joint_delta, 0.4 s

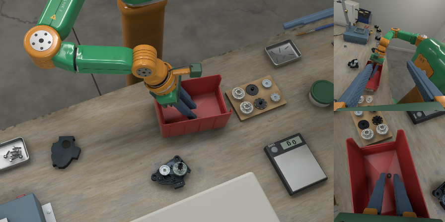R joints 73 50 -84 117 -105 59 5, 375 -58 939, 22 44 -87, 88 -47 -1, 18. L joints 123 48 -114 60 -2 99 -58, 358 117 1235, -23 -91 -36, -92 9 37, 80. Torso joints 834. Camera 801 -346 1896, -41 21 -88, 40 92 4

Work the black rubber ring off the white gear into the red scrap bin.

R624493585514643626521540
